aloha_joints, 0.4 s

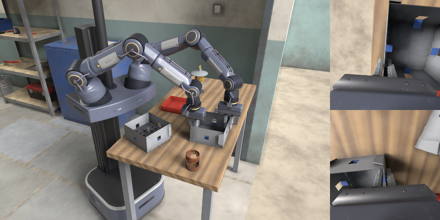R joints -36 75 -15 62 3 54 98, 528 109 55, -5 8 -100, -93 -37 1, 11. L joints 11 65 10 56 -29 58 -61, 642 242 54, 4 -8 -100, -93 -37 -1, 12. Torso joints 562. Base. Camera 1173 -699 742, -63 60 -49, 70 71 -3
[0.197, 1.128, 0.181, 0.984, -0.505, 1.013, -1.064, 0.11, -0.633, 1.310, -0.258, 1.076, 0.054, 0.942, 1.711, 0.10, 0.562, 0.000, 0.000, 0.000]

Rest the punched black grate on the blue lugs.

[0.188, 1.096, 0.180, 1.000, -0.506, 1.026, -1.063, 0.45, -0.638, 1.286, -0.262, 1.074, 0.055, 0.976, 1.716, 0.36, 0.562, 0.000, 0.000, 0.000]
